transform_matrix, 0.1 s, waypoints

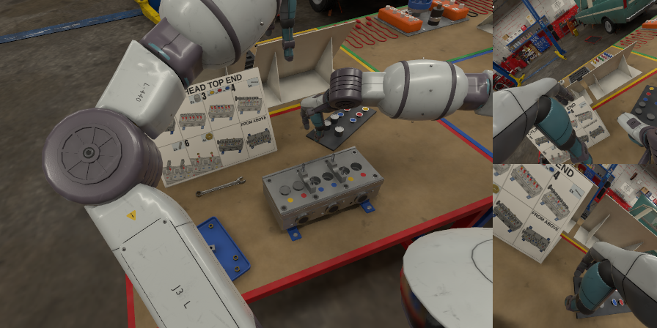R 805 -141 104, -1 -3 -100, 100 1 -1, 30, tips 21 23 153, 22 92 155, 8 54 92. L 804 -17 438, 0 0 -100, -100 0 0, 119, tips 22 14 152, 30 -130 154, 6 -130 154. Base. Camera 169 248 752, 66 -16 -73, -32 -94 -9
right matrix: -0.011 1.000 -0.011 0.805 1.000 0.011 -0.030 -0.141 -0.029 -0.011 -1.000 0.104; gripper: 0.030; thumb: 0.021 0.023 0.153; index: 0.022 0.092 0.155; middle: 0.008 0.054 0.092
left matrix: 0.000 -1.000 0.001 0.804 -1.000 0.000 0.000 -0.017 0.000 -0.001 -1.000 0.438; gripper: 0.119; thumb: 0.022 0.014 0.152; index: 0.030 -0.130 0.154; middle: 0.006 -0.130 0.154
base: 0.000 0.000 0.000

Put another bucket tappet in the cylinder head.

right matrix: -0.026 1.000 -0.002 0.847 0.997 0.026 -0.071 -0.190 -0.071 -0.004 -0.998 0.089; thumb: 0.022 0.023 0.153; index: 0.021 0.092 0.155; middle: 0.009 0.054 0.091
left matrix: 0.000 -1.000 0.000 0.804 -1.000 0.000 0.000 -0.016 0.000 0.000 -1.000 0.438
